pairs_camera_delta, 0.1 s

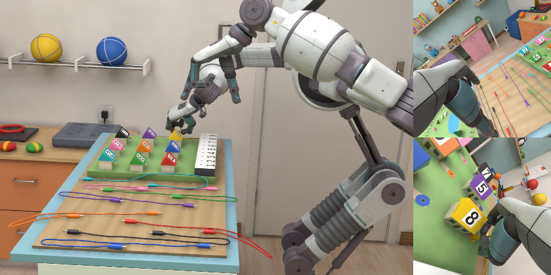R -104 -16 2231, 4 72 69, -98 -9 16, 0, tips 22 47 134, 28 68 136, 9 54 85. L 7 -111 1442, -5 96 28, 99 8 -8, 83, tips 21 14 152, 22 -125 154, 8 -55 93. Base. Camera 688, 5 -96 -28

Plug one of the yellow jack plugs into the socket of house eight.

R: position x=+2 y=+11 z=+6 rotation rx=+0.1 ry=+0.1 rz=-0.5 thumb thumb_x=+5 thumb_y=+17 thumb_z=-9 index index_x=+3 index_y=-16 index_z=-9 middle middle_x=+0 middle_y=+0 middle_z=-3 | L: position x=-1 y=+0 z=+1 rotation rx=+0.0 ry=+0.0 rz=-0.1 grip=-1 thumb thumb_x=+0 thumb_y=+0 thumb_z=+0 index index_x=+0 index_y=-4 index_z=-2 middle middle_x=+0 middle_y=+0 middle_z=+0 | base forward=+0 left=+0 turn_left=+0.0
